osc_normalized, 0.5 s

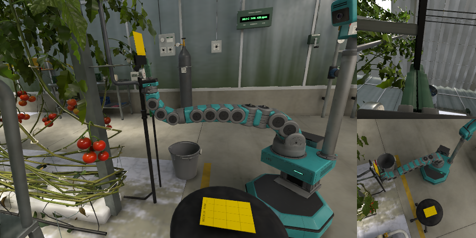R 666 -483 1019, 6 -7 100, -71 70 9, 0. Camera 1045 448 1010, -49 -81 -32, -85 53 -6

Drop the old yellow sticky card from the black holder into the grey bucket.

[-0.002, -0.010, 0.116, 0.013, 0.018, 0.001, 1.00]
